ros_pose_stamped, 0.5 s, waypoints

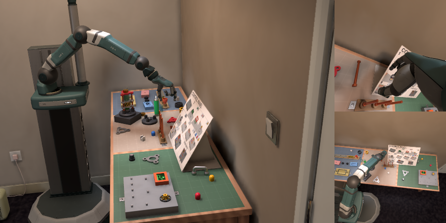R 306 661 202, 1 8 -100, 39 92 8, 42, tips 15 8 124, 15 85 126, 6 44 74. Base. Camera 2180 456 867, -93 10 -36, 12 99 -4
pose: {position: {x: 0.3058, y: 0.6612, z: 0.2015}, orientation: {x: -0.200, y: -0.979, z: -0.039, w: 0.001}}
gripper: {position: 0.0418}
thumb: {thumb_x: 0.0151, thumb_y: 0.0078, thumb_z: 0.1243}
index: {index_x: 0.0149, index_y: 0.0855, index_z: 0.1257}
middle: {middle_x: 0.0063, middle_y: 0.0437, middle_z: 0.0740}
base: {forward: 0.0000, left: 0.0000, turn_left: 0.000}

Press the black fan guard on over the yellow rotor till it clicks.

pose: {position: {x: 0.3066, y: 0.6612, z: 0.2012}, orientation: {x: -0.199, y: -0.979, z: -0.039, w: 0.003}}
gripper: {position: 0.0417}
thumb: {thumb_x: 0.0152, thumb_y: 0.0084, thumb_z: 0.1241}
index: {index_x: 0.0150, index_y: 0.0861, index_z: 0.1255}
middle: {middle_x: 0.0063, middle_y: 0.0437, middle_z: 0.0741}
base: {forward: -0.0724, left: 0.0001, turn_left: -0.002}
